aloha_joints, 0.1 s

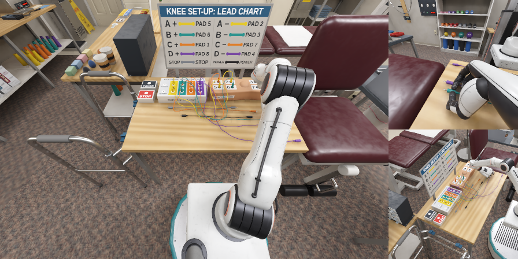R joints 18 42 81 -72 111 148, 530 -347 2, 0 -54 -84, -100 0 0, 0, tips 25 53 154, 27 79 156, 9 63 93, -14 60 83, -31 58 75. Torso joints 328. Base. Head 0 54. Camera 15 155 625, 58 0 -81, 0 -100 0
[0.306, 0.725, 1.409, -1.263, 1.937, 2.588, 0.00, 0.025, 0.053, 0.154, 0.027, 0.079, 0.156, 0.009, 0.063, 0.093, -0.014, 0.060, 0.083, -0.031, 0.058, 0.075, 0.328, 0.000, 0.000, 0.000, 0.001, 0.951]

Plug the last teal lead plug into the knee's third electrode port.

[0.315, 0.686, 1.384, -1.263, 1.992, 2.535, 0.00, 0.026, 0.068, 0.147, 0.029, 0.065, 0.148, 0.009, 0.064, 0.090, -0.014, 0.061, 0.080, -0.031, 0.059, 0.073, 0.329, 0.000, 0.000, 0.000, 0.000, 0.951]
